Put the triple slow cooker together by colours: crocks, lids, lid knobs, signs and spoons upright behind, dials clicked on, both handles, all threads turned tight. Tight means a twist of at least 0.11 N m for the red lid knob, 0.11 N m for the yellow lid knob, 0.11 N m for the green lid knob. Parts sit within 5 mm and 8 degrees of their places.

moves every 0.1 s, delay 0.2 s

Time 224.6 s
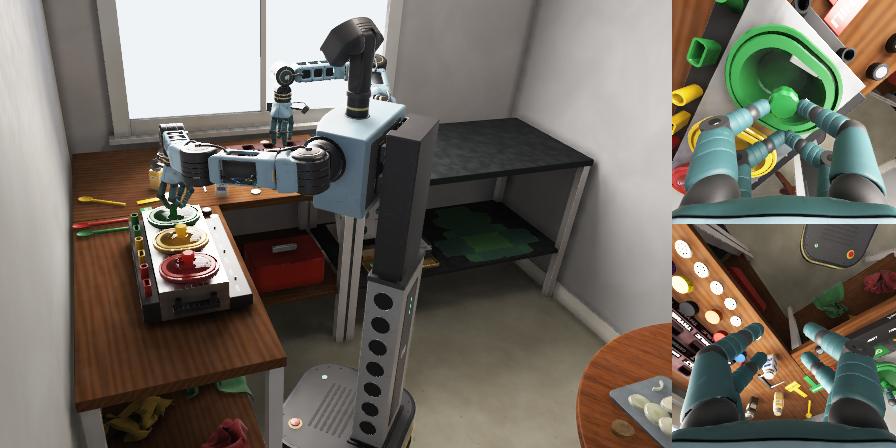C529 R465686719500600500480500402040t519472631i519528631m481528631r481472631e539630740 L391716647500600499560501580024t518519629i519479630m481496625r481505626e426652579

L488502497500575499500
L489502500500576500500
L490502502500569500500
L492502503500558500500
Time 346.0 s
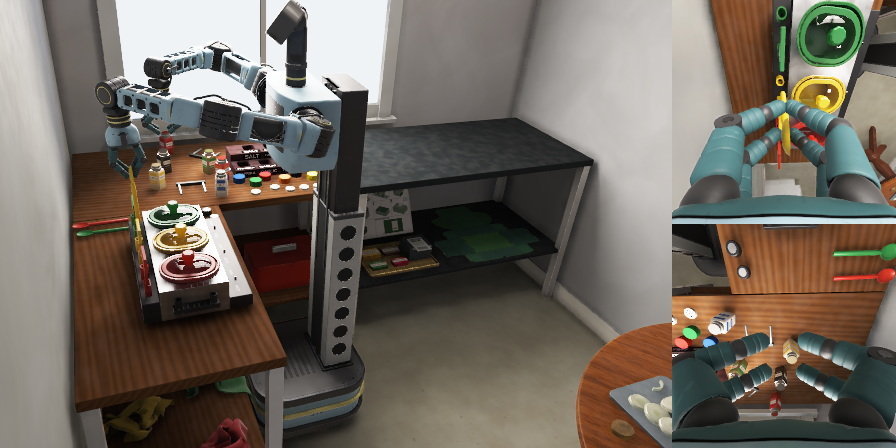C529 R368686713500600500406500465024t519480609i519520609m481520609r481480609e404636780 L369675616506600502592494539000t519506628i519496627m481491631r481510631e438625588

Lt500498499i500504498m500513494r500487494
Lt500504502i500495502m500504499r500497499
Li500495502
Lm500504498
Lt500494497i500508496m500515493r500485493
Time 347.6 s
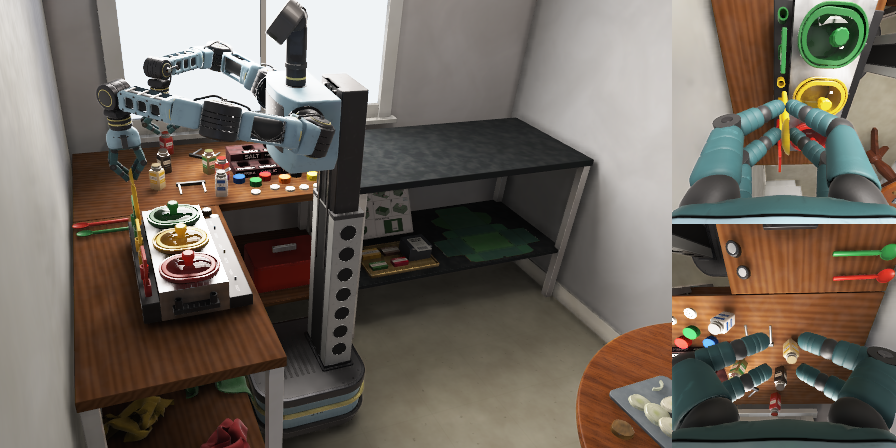C529 R368686713500600500406500465024t519480609i519520609m481520609r481480609e404636780 L369678617504600502592495539001t519509630i519492628m481490631r481512631e438626588

L500522503t500479486i500529478m500535474r500464475
L501518501t500485491i500522485m500531480r500469480
R502499499 L502515500t500492495i500514492m500523487r500477487
L502513499t500498500i500505498m500514494r500486494
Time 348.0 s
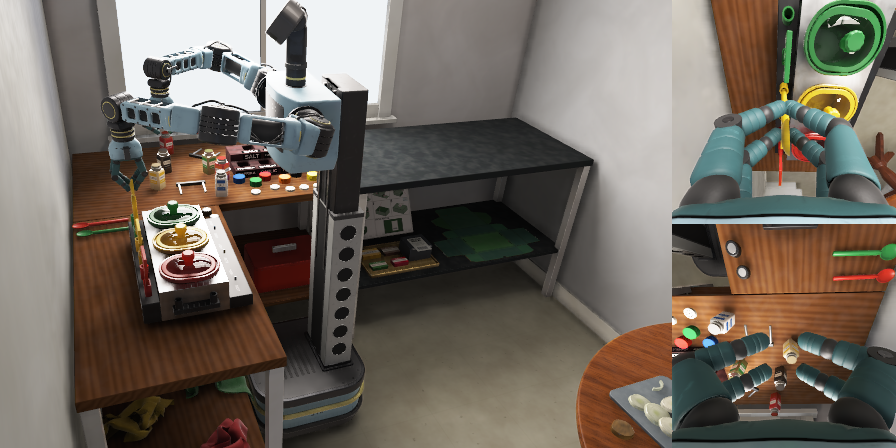C529 R368686713500600500406500465024t519480609i519520609m481520609r481480609e404636780 L368687619501600500592499540000t519506628i519496626m481492630r481510630e437629588

L502509499t500504502i500495502m500504498r500496498
Lt500505503i500494503m500504499r500496499
Lt500503501
Lt500495498i500506497m500514494r500486494
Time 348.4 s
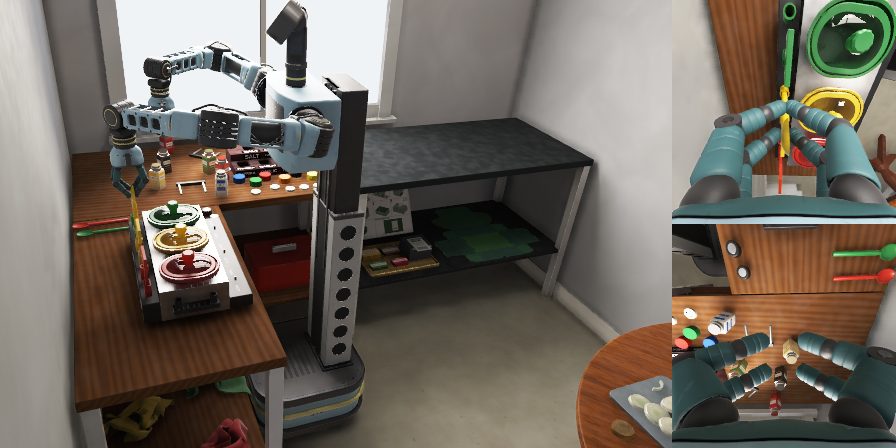C529 R368686713500600500406500465024t519480609i519520609m481520609r481480609e404636780 L368692619501600500592499540000t519508629i519495627m481491631r481511631e437631587

Lt500484491i500522487m500527484r500473484
Lt500477486i500532477m500536474r500464475
Lt500481489i500527481m500534475r500465476
Lt500488493i500518488m500527483r500473484
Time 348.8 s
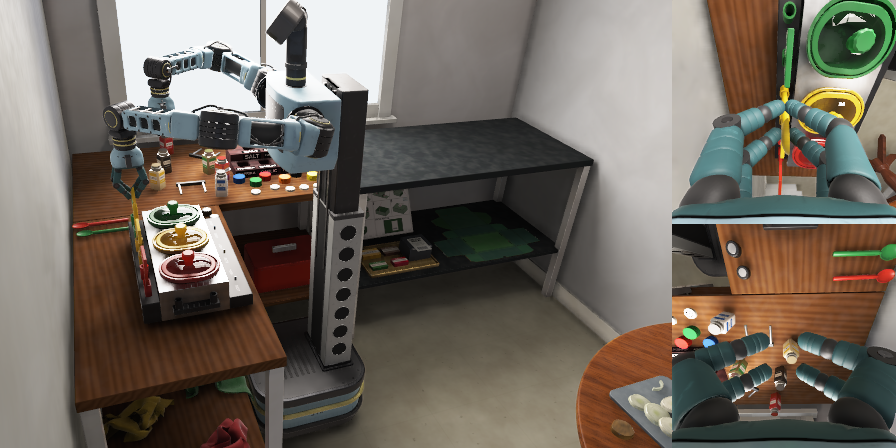C529 R368686713500600500406500465024t519480609i519520609m481520609r481480609e404636780 L368692619501600500592499540000t519506628i519496627m481491631r481511631e437631587

Lt500494498i500509495m500518491r500481491
Lt500501501i500499500m500509496r500491496
Lt500505502i500494502m500504498r500496498
L501504500m500504498r500496498
L501511500t500502501i500498502m500506498r500494498
L502516499t500490495i500514493m500521489r500479490
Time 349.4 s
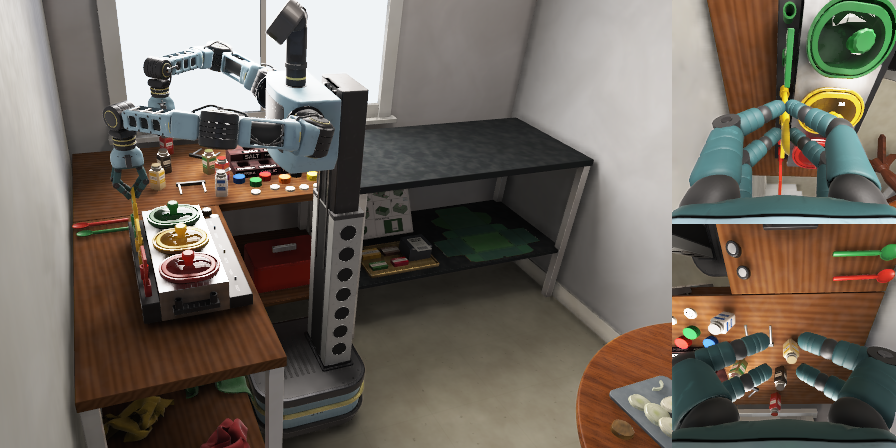C529 R368686713500600500406500465024t519480609i519520609m481520609r481480609e404636780 L368693619501600500592499540001t519510629i519492628m481490631r481512631e437631587

L502519499t500480489i500528482m500532479r500467480
L502517499t500478487i500530478m500535474r500464475
L502513500t500484491i500522485m500531480r500469480
L501508500t500491496i500514492m500523487r500477488
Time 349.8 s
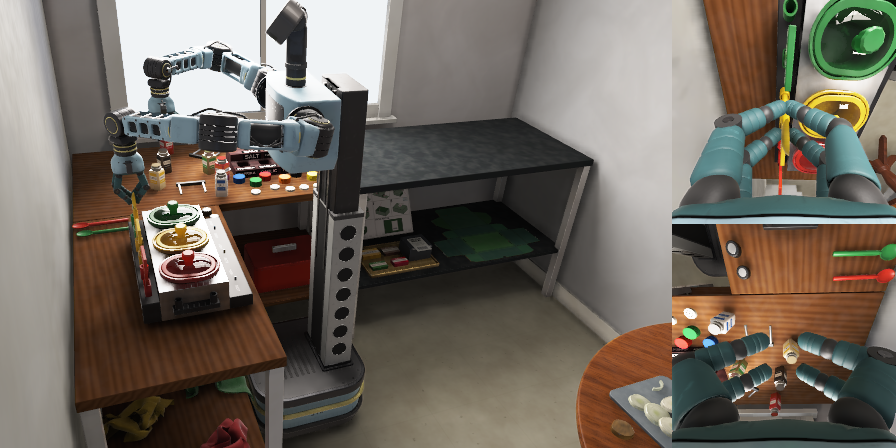C529 R368686713500600500406500465024t519480609i519520609m481520609r481480609e404636780 L368698619501600500592499540000t519506628i519496626m481491631r481510631e437633587

Lt500497499i500505497m500514493r500486493
Lt500504502i500495502m500504498r500496498
Lt500504502i500494503m500504499r500496499
Li500495502
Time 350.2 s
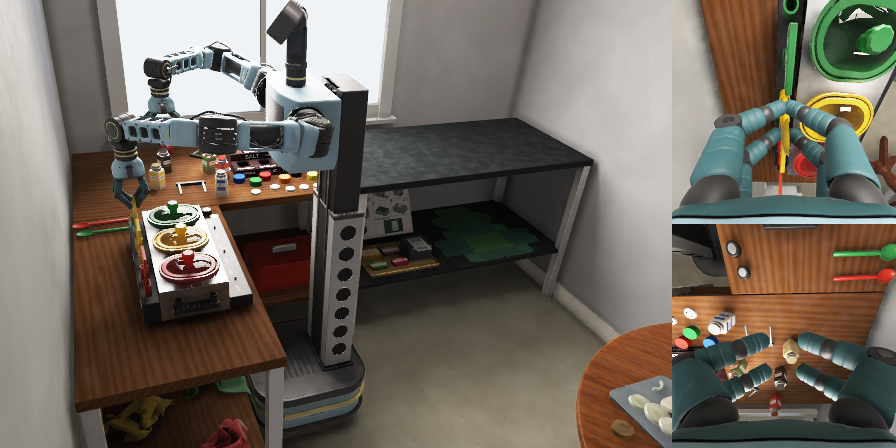C529 R368686713500600500406500465024t519480609i519520609m481520609r481480609e404636780 L368700619501600500592499540000t519507628i519495627m481491631r481511631e436634587

Lt500495498i500507497m500514494r500486494
Lt500484492i500522487m500527485r500473485
Lt500477486i500532477m500536474r500464475
Lt500481488i500527480
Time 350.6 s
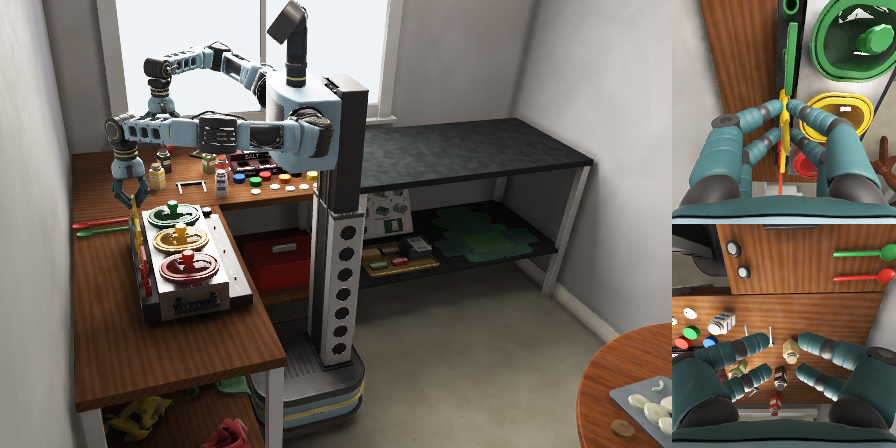C529 R368686713500600500406500465024t519480609i519520609m481520609r481480609e404636780 L368700619501600500592499540000t519507628i519495627m481491631r481511631e436634587

L502500499t500486491i500521485m500529480r500470481
Lt500501499i500503497m500512493r500486493
Lt500515503i500485504m500494500r500504500
Lt500518504i500479505m500490501r500508501
Lt500515503i500481505m500489501r500510501
Lt500506501i500489502
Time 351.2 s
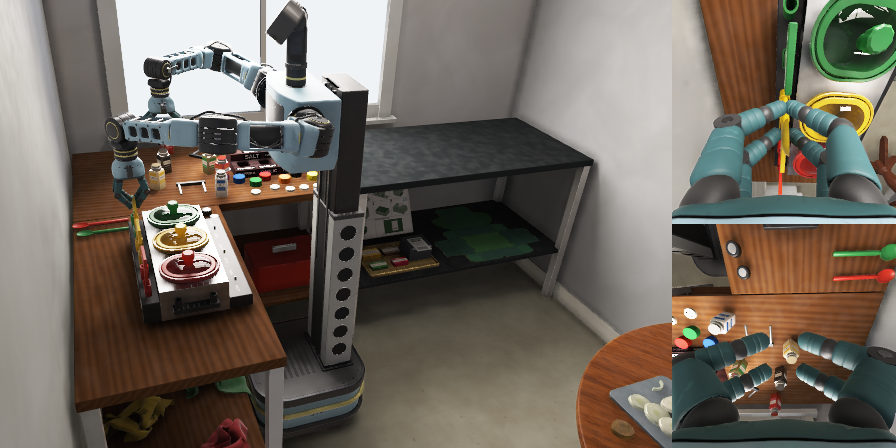C529 R368686713500600500406500465024t519480609i519520609m481520609r481480609e404636780 L368700619501600500592499540000t519509628i519495626m481490630r481511630e436634587

Li500497500m500497500r500503500
Lt500498500i500501500
Lt500498500i500502500
Lt500498500i500502500r500499500
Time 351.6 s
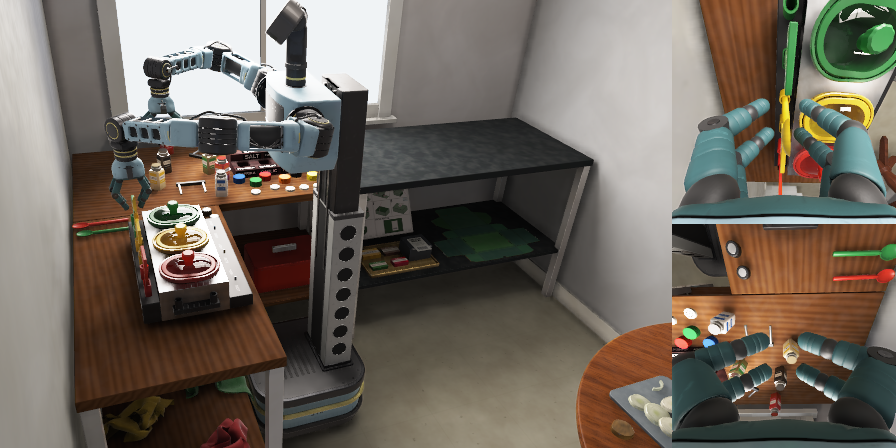C529 R368686713500600500406500465024t519480609i519520609m481520609r481480609e404636780 L368700619501600500592499540029t519523631i519477631m481480631r481520631e436634587

Lt500498500i500502500
hold
hold
Lt500499500i500501500
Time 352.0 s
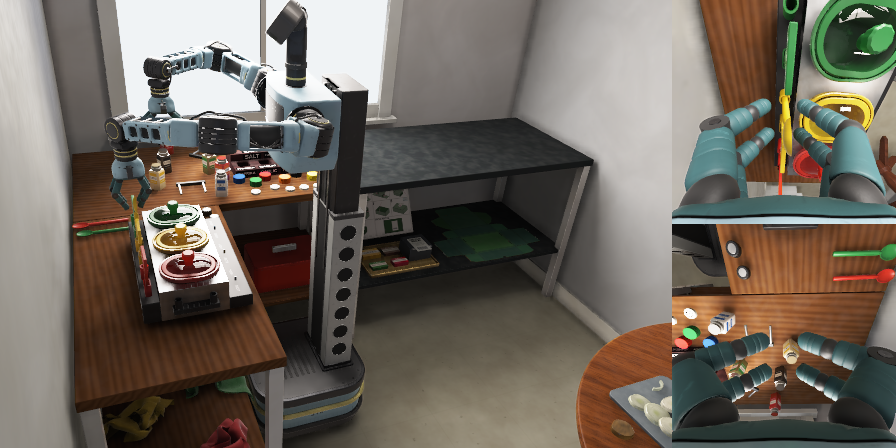C529 R368686713500600500406500465024t519480609i519520609m481520609r481480609e404636780 L368700619501600500592499540025t519521631i519479631m481481631r481519631e436634587

R501501499 L502498500
R497506496500503500500 L502492499t500499500i500501500
R492512493500507500500 L502483499
R485521488500513500500 L502472498
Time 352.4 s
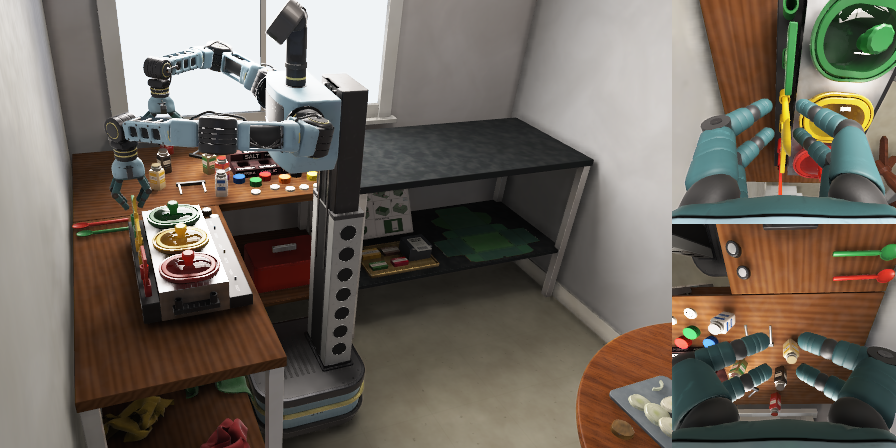C529 R368687713500600500406500465024t519480609i519520609m481520609r481480609e404636780 L368700619501600500592499540023t519519631i519480631m481481631r481519631e437634587

R480529483500520500500e482501481 L507466495
R474538479500529500500e477501473 L518467485
R470543476500537501500 L531474474e526483469
R468545475500542501500 L543484464e536487459
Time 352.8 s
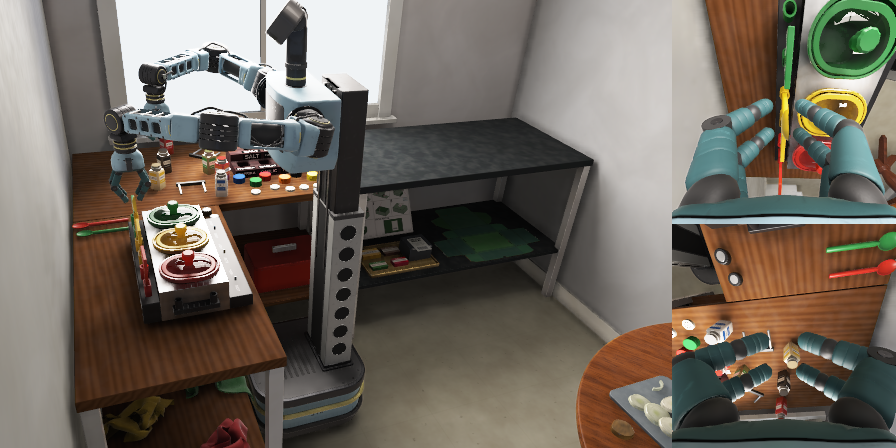C529 R363694709501600500402501480024t519480609i519520609m481520609r481480609e399636774 L369692619501600500592499540022t519519631i519481631m481481631r481519631e439630585

R468544474500545502500 L551492458e544491454
R469544475500546502500 L555497455
R469543476500546502500 L555498455
R469544476500546502500 L555499455
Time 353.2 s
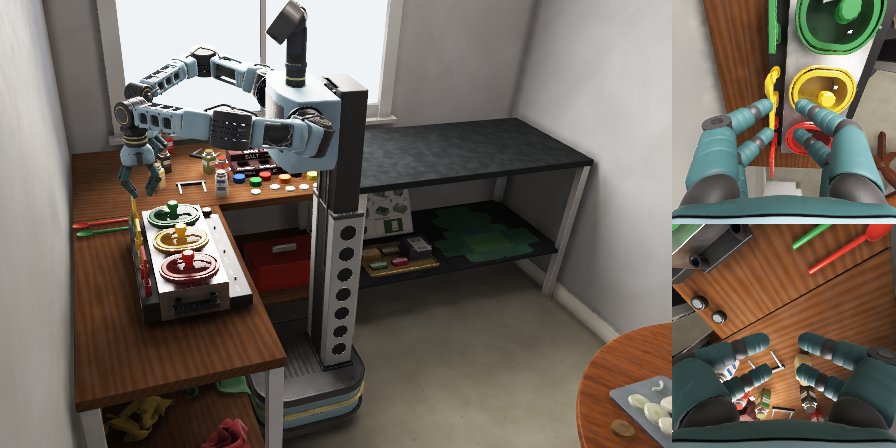C529 R352708701501600501403501526024t519480609i519520609m481520609r481480609e391639762 L382687608500600500592500540022t519519631i519481631m481481631r481519631e453626571

R469544476500546502500 L555500456500500499500
R469544476500543501500 L552500458
R470543477499539501500 L548500461
R473539479499532502500 L542500466
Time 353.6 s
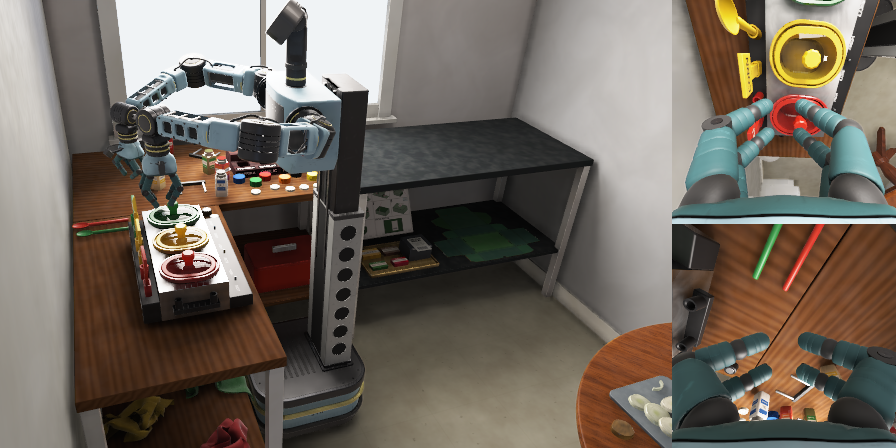C529 R342722692501600501428500569024t519480609i519520609m481520609r481480609e386646748 L399686594500600500592500540022t519519631i519481631m481481631r481519631e471629560

R477533483500524502500 L535500472499500499500
R482524487500516502500 L527500480
R488516492500510501500 L519500486
R493509496
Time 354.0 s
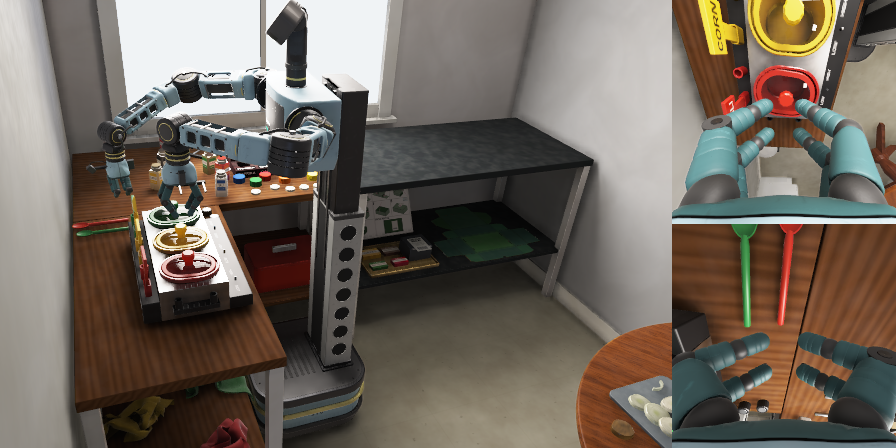C529 R335734686501600501454500589024t519480609i519520609m481520609r481480609e385652737 L412686585500600501592500540022t519519631i519481631m481481631r481519631e483632556

R498504499499503501500 L506499497
R500501500 L503499500500500500500
hold
R501499501500500501500
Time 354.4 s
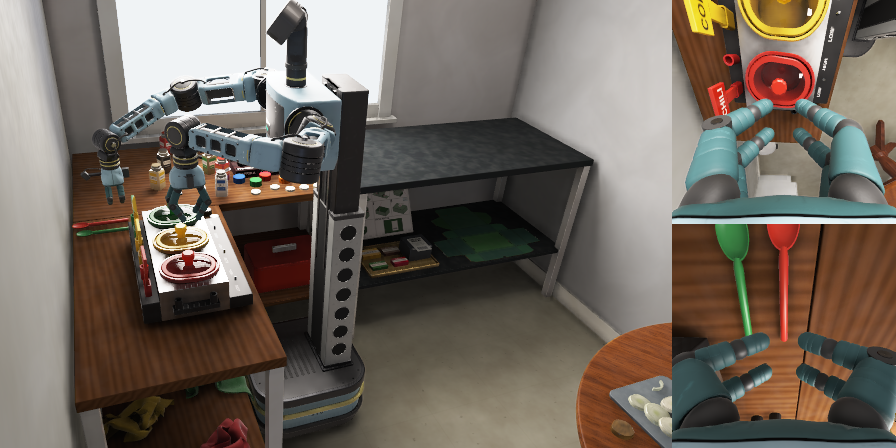C529 R331738683501600500462500592024t519480609i519520609m481520609r481480609e385656731 L416686581500600500592500540022t519519631i519481631m481481631r481519631e489634555

R501499501
hold
hold
hold
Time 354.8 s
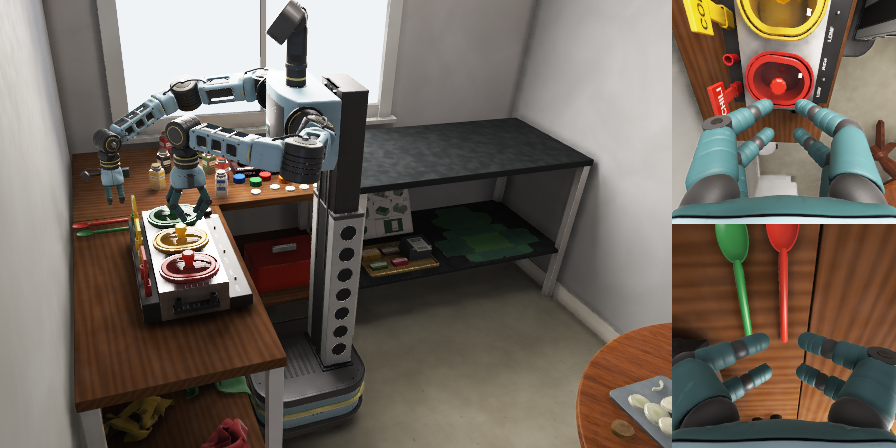C529 R331738683500600500462500593024t519480609i519520609m481520609r481480609e385656731 L417686581500600500592500540022t519519631i519481631m481481631r481519631e489634555

Le498496501
R501499502 L500499502
hold
hold
hold
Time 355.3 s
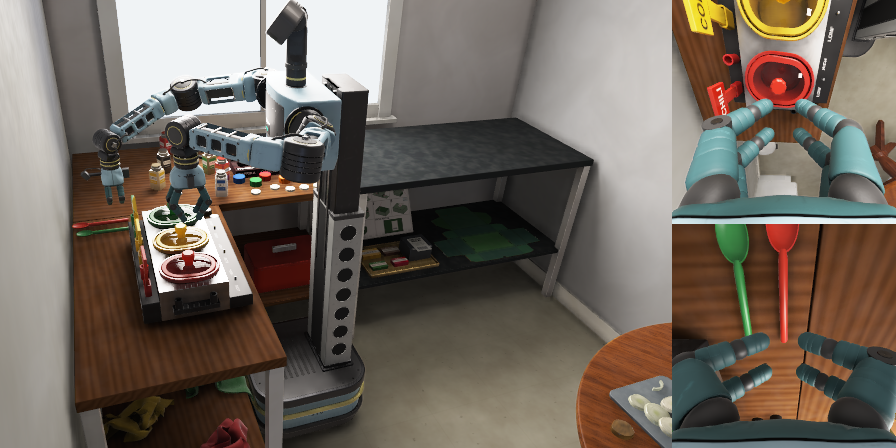C529 R331738683500600500462500593024t519480609i519520609m481520609r481480609e385656731 L417686581500600500592500540022t519519631i519481631m481481631r481519631e489633555

hold
R502506501
R502514501
R503525501
R503532501
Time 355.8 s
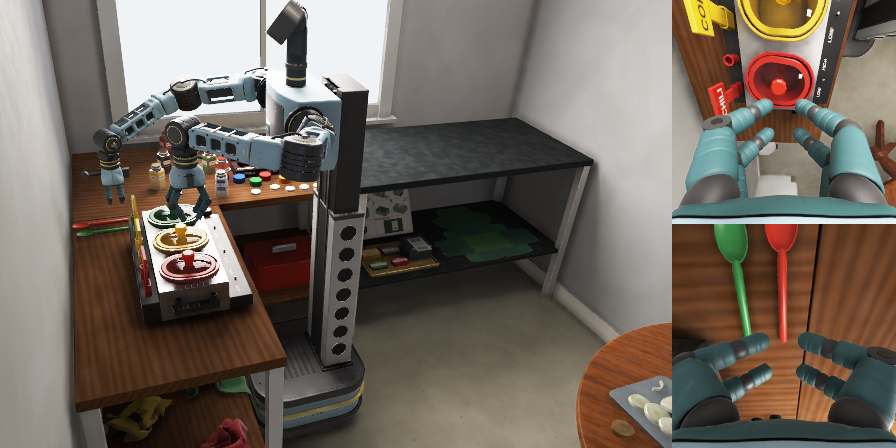C529 R331739684500600500462500593024t519480609i519520609m481520609r481480609e385657731 L416686582500600500592500540022t519519631i519481631m481481631r481519631e488633555

R503536501
R503535501
R503530501
R502524501
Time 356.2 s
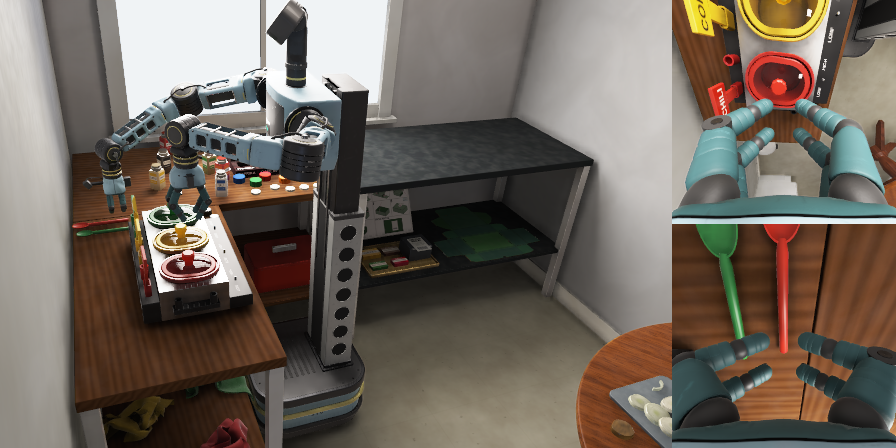C529 R332749684500600500462500593024t519480609i519520609m481520609r481480609e387663727 L416686582500600500592500540022t519519631i519481631m481481631r481519631e488633555

R502518501
R501513500
R501508501
hold
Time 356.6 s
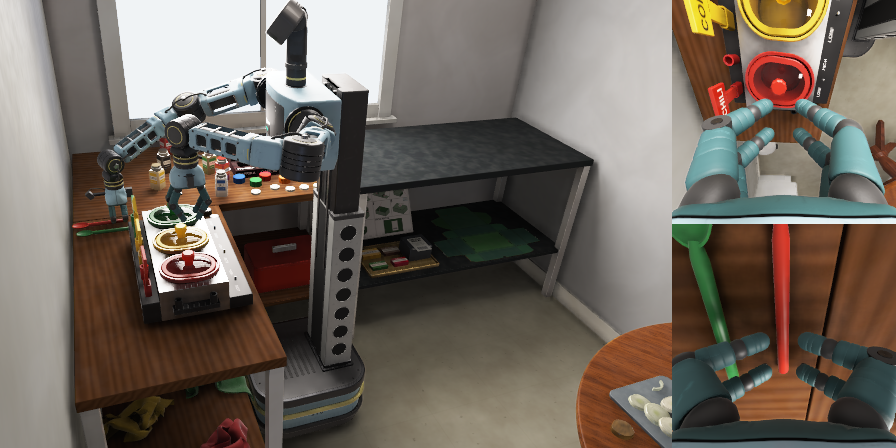C529 R332757684500600500462500593024t519480609i519520609m481520609r481480609e389668722 L416686582500600500592500540022t519519631i519481631m481481631r481519631e488633555

R502502501
Rt500500501i500500501
Rm500500501
hold
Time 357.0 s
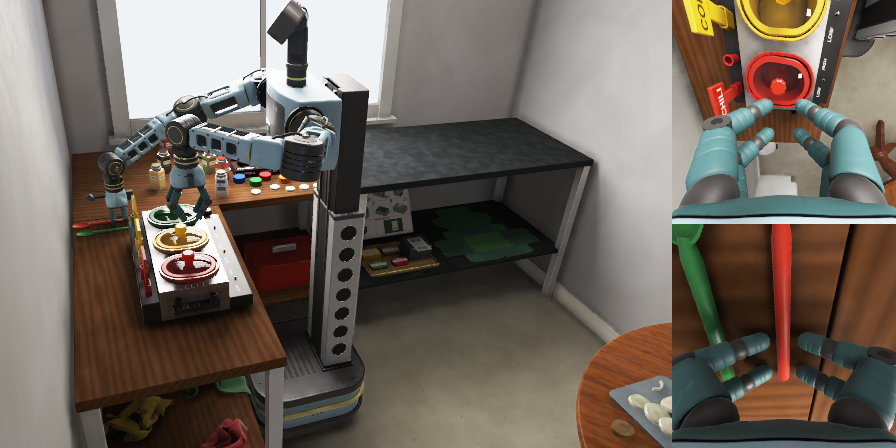C529 R332758684500600500462500593023t519480608i519520608m481520608r481480608e390669721 L417686582500600500592500540022t519519631i519481631m481481631r481519631e488633555

Rt500504501i500496501m500496501r500504501
hold
Rt500505500i500495500m500495500r500504500
Rt500505500i500495500m500495500r500505500
Rt500505500i500495500m500495500r500505500
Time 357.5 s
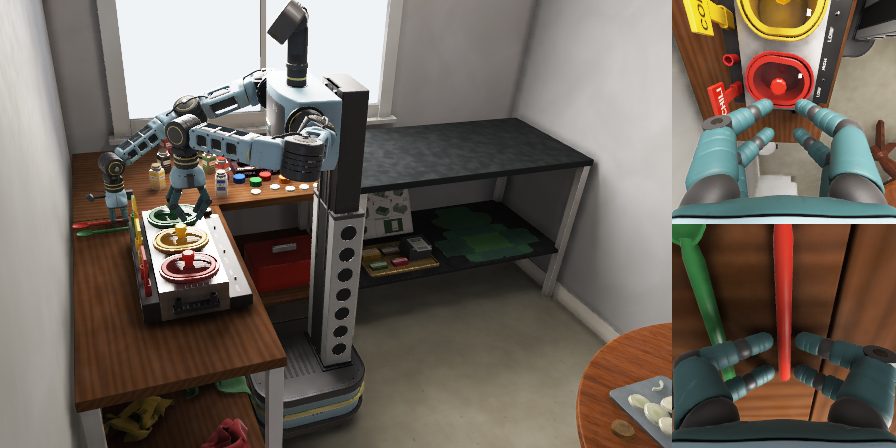C529 R332758683500600500462500592017t519484609i519517609m481517609r481483609e389669721 L417686581500600500592500540022t519519631i519481631m481481631r481519631e488633555

Rt500504501i500496501m500496501
Rt500500501i500498501m500496501r500504501
Ri500499500m500499500r500501500
Rt500502499i500497498m500498498r500503498
Rt500503498i500497497m500497497
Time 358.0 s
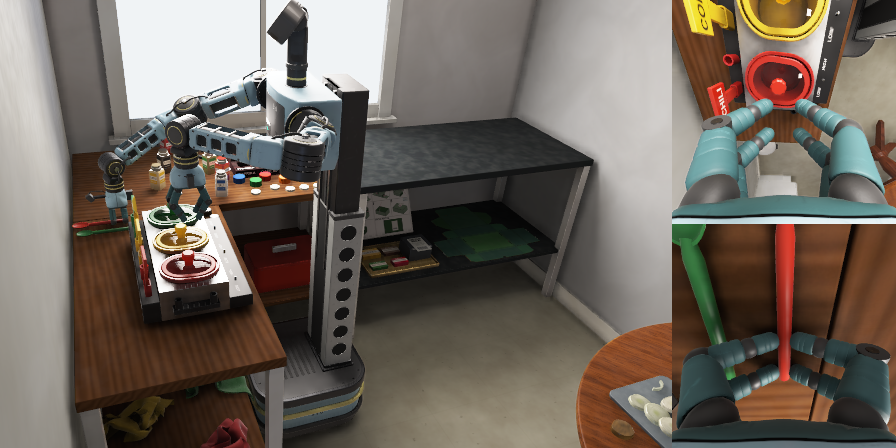C529 R332758684500600500462500592008t519488609i519513609m481512609r481488609e389669721 L417686582500600500592500540022t519519631i519481631m481481631r481519631e488633555

hold
Rt500502499i500497498
Rm500498499
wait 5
R502494502 L497496507501496498500
R502486502 L492493513502491496500
R501474502500499500500 L486488521504483492500
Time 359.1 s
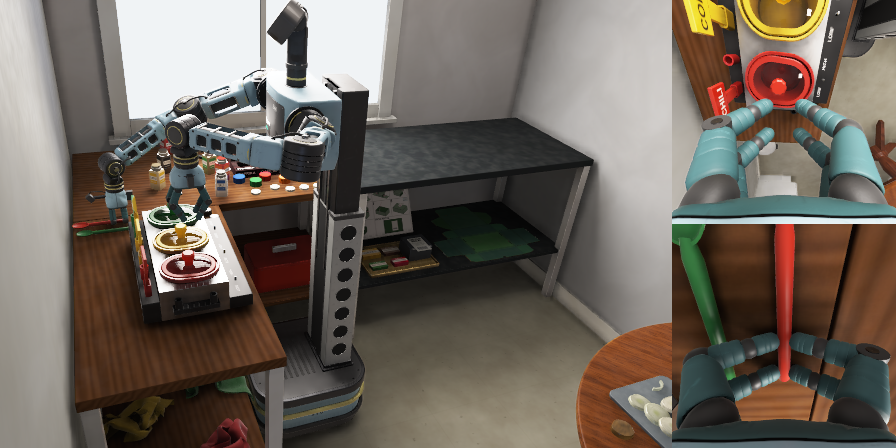C529 R332758683500600500462500593007t519489608i519512608m481512608r481488608e389669722 L417686582500600500592500540022t519519631i519481631m481481631r481519631e488633555

R501463502499497501500 L482484527506476489500
R502451502498492503500 L480482531509468486500
R502442502497486506500 L478481533512463485500
R503435502495480509500 L479481532515459486500e469492514
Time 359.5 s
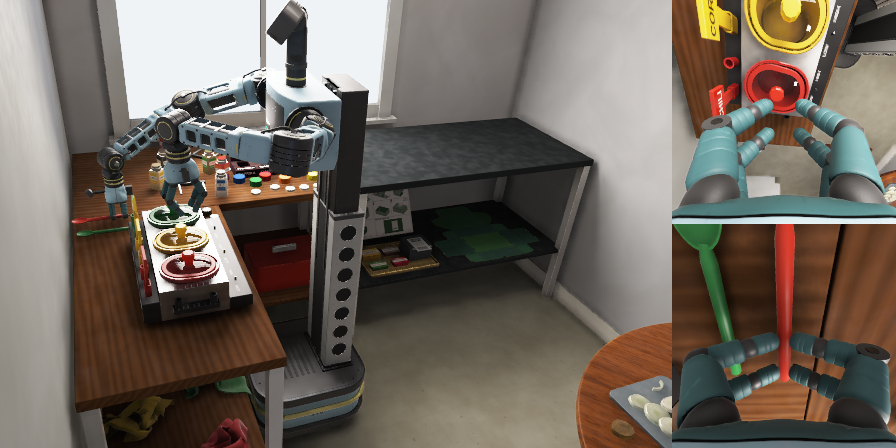C529 R332752684500600500461500592007t519489608i519512608m481512608r481488608e387664726 L413683586507600505584492553022t519519631i519481631m481481631r481519631e481630557

R503431501493475511500 L479482531517458487500e478495511
R505430500491471512500e506462545 L481483529519457489500e487499506
R509430497490467512500 L481483529521457491500e496503501
R516433492488464512500 L481482530522457493500
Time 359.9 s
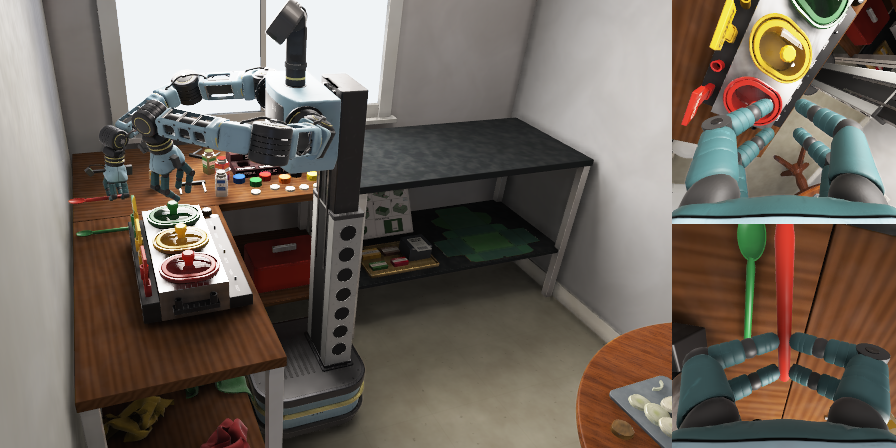C529 R332733684491599494445500583007t519489608i519512608m481512608r481488608e385651741 L405677597516595525552470580022t519519631i519481631m481481631r481519631e470627561

R525439485486463512500 L481482530522457496500
R536450477483462510500 L480481532522458499500
R545462471482461509500 L479481534521460501500
R551476466481461507500 L480486537518468502500
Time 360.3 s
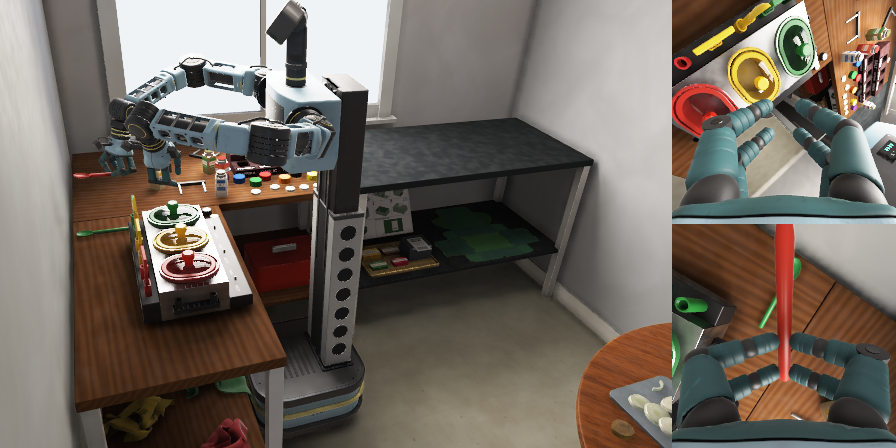C529 R336712681484596477418500557007t519489608i519512608m481512608r481488608e388642756 L398672607505585552508448585022t519519631i519481631m481481631r481519631e470628560

R554487463481461505500 L482493536513476503500
R555495461481463503500 L486501530508486502500e496499502
R555499461481465501500 L491506522504493502500
R554500461483469499500 L496506513
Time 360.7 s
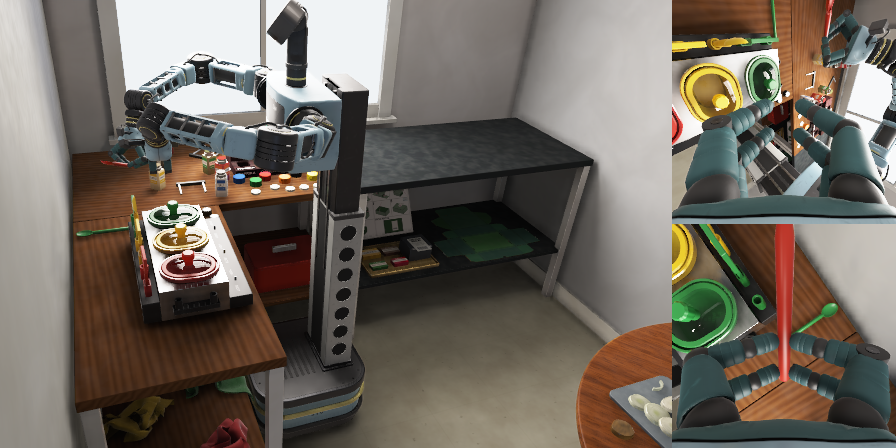C529 R351702671491588452402500518007t519489608i519512608m481512608r481488608e392643764 L390667618481573565478432570022t519519631i519481631m481481631r481519631e473630559

R551500463485473498500
R546499467488478498500e494510489
R539499472491483498500e494509488
R530500479494488498500e495506490
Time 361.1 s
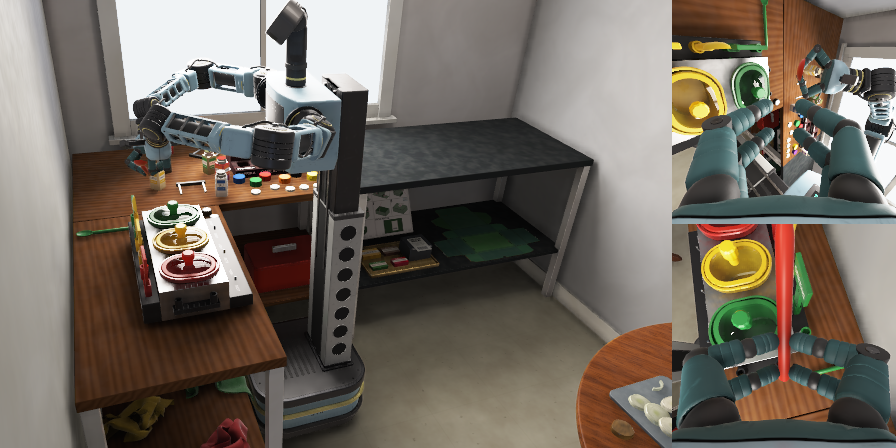C529 R371701658514576437402500479007t519489608i519512608m481512608r481488608e392649763 L387668623476571566475429566022t519519631i519481631m481481631r481519631e472629559

R522500485496492499500
R513500492497496499500
L501500501
hold
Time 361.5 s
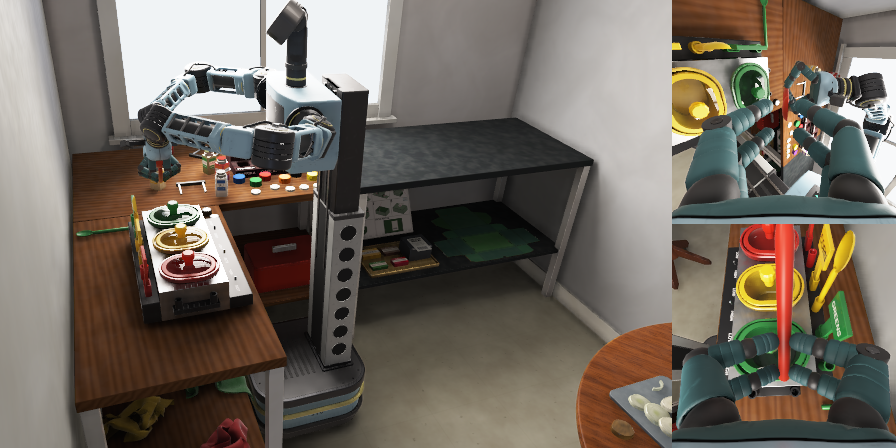C529 R380701652523572435406500467007t519489608i519512608m481512608r481488608e391650761 L387668623475571566475429566022t519519631i519481631m481481631r481519631e472629559

hold
hold
L499505504501499499500
L498511508502498498500
L496517513502498497500
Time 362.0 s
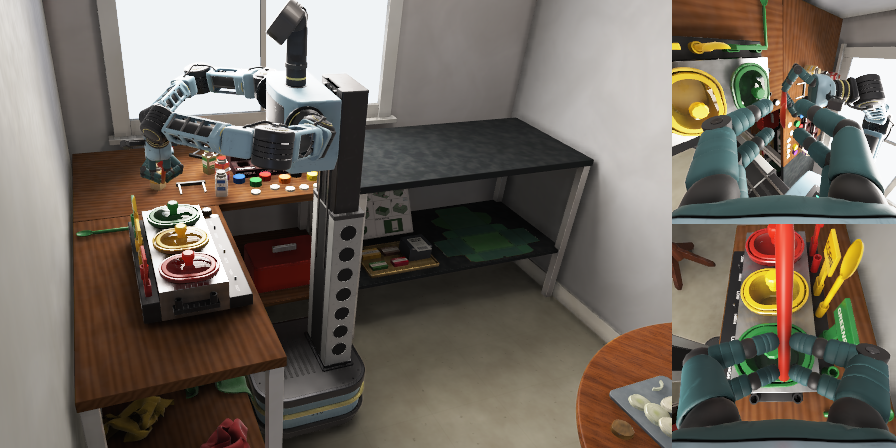C529 R382701651525571434406500465007t519489608i519512608m481512608r481488608e390651760 L387668623476571566475429566022t519519631i519481631m481481631r481519631e472629559

L495519516502499498500
L496517517
L497514515
L499508510
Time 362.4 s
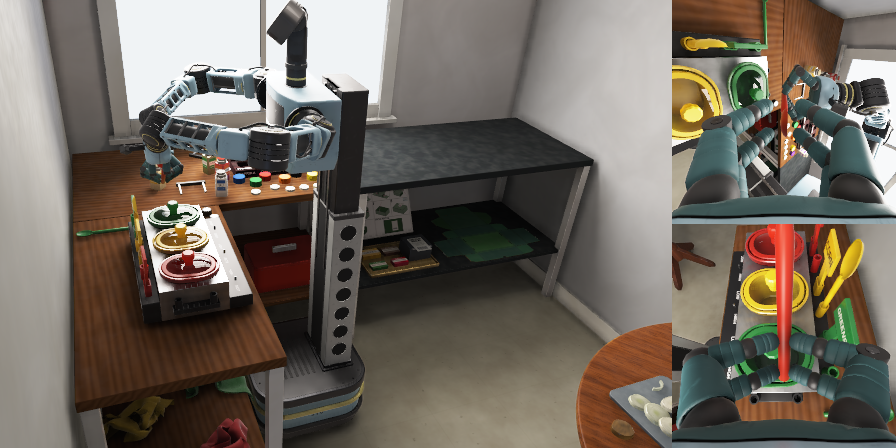C529 R382701651525571434406500465007t519489608i519512608m481512608r481488608e390651760 L385674627476570568472429564022t519519631i519481631m481481631r481519631e468631560

L500504505
hold
hold
hold
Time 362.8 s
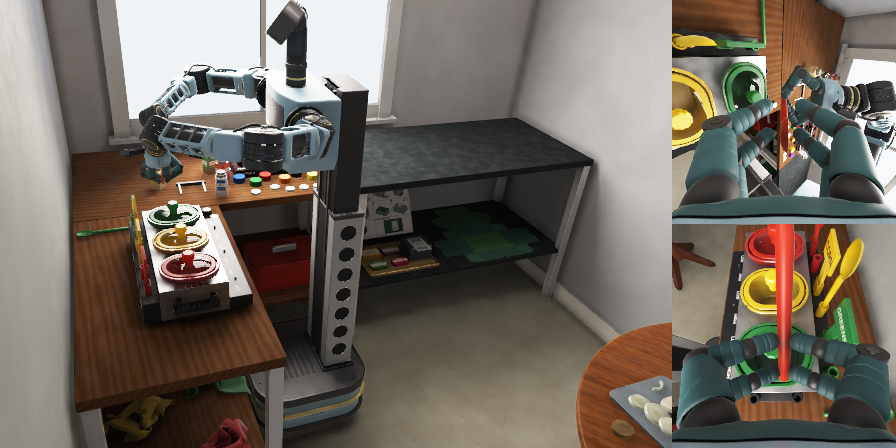C529 R382701651525571434406500465007t519489608i519512608m481512608r481488608e390651760 L384677630476570568472428564022t519519631i519481631m481481631r481519631e466631561

Lt500495500i500504500m500505500r500495500
hold
Lt500495500m500505500r500495500
Lt500495500i500504500m500505500r500495500
Lt500495500i500504500m500505500r500495500
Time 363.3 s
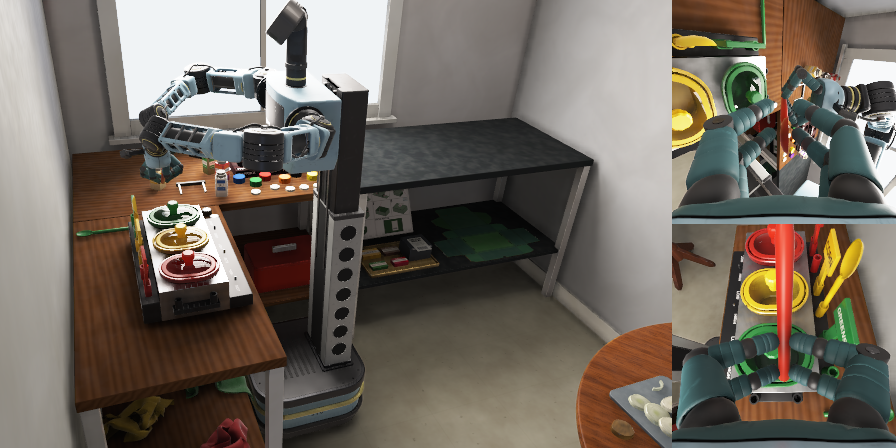C529 R382701651525571434406500465007t519489608i519512608m481512608r481488608e390651760 L384677630476570568472428564015t519515631i519484631m481485631r481515631e466631561

Lt500495500i500504500m500505500r500495500
Lt500495500i500504500m500505500r500495500
Lt500495500i500504501m500500499r500500499
Lt500495500i500504500m500500499r500500499
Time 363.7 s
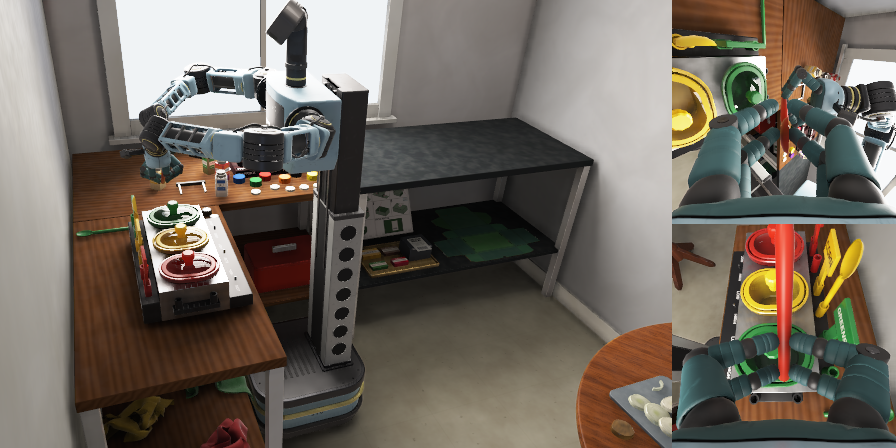C529 R382701651525571434406500465007t519489608i519512608m481512608r481488608e390651760 L384677630476570568472428564006t519510631i519487631m481488631r481511631e467631561

Lt500497500i500504500r500500499
Li500505500
Lt500497498i500505498m500506498r500494498
Lt500489494i500516491m500517492r500483492
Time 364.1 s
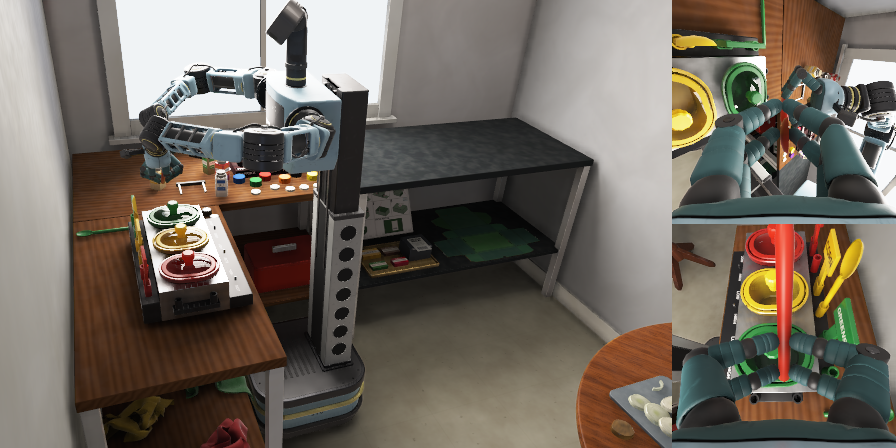C529 R382701651525571434406500465007t519489608i519512608m481512608r481488608e390651760 L384677630476570568472428564000t519505632i519491631m481488631r481512631e467631561

Lt500494497i500508495m500510496r500490496
Lt500497499i500504498m500504498r500496498
Lm500504499
Ri500498500m500498499 Lt500498499i500503499
Rt500501500i500499500m500499500r500501500
Rt500499500i500501500m500501500r500499500
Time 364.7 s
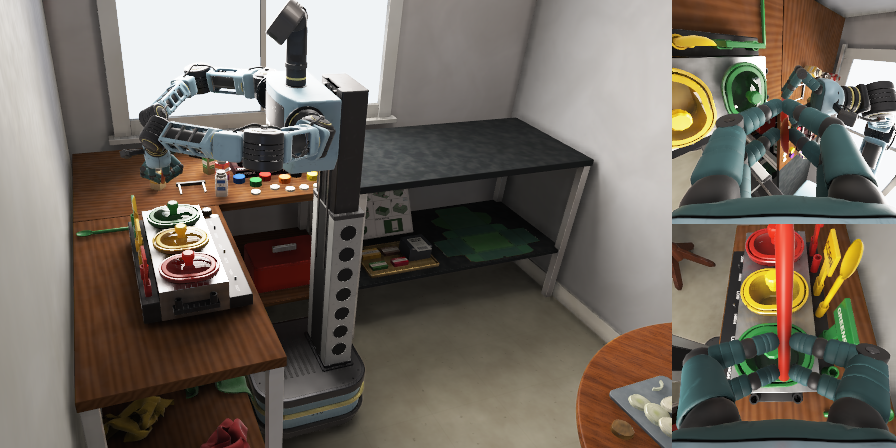C529 R382701651525571434406500465007t519489608i519512608m481512608r481488608e390651760 L384677630476570568472428564000t519504631i519492631m481489631r481511631e466631561

Rt500496500i500503500m500503500r500497500 Lt500498499
Rt500494500i500505500m500505500r500495500
Rt500492500i500508500m500508500r500492500
Ri500505500m500506500r500494500
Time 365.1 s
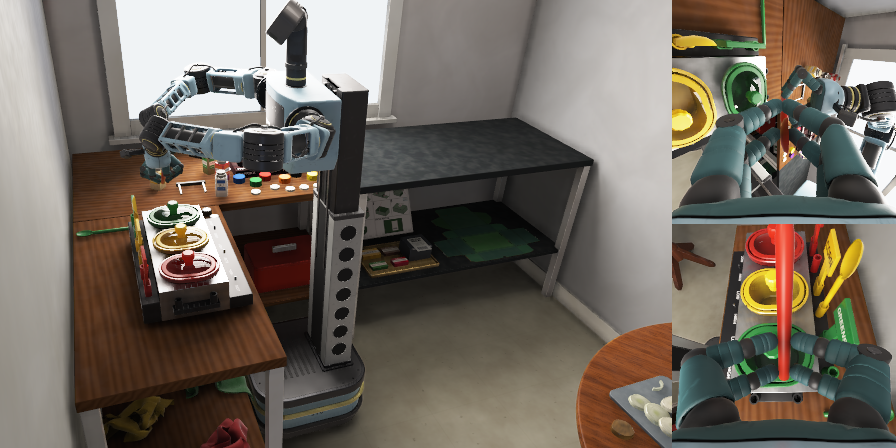C529 R382701651525571434406500465013t519485609i519515609m481515609r481486609e390651760 L384677630476570568472428564000t519505631i519492631m481489631r481511631e467631561

Rt500497500
R501499501m500501500r500499500
R500495505
R498489510 Li500503498
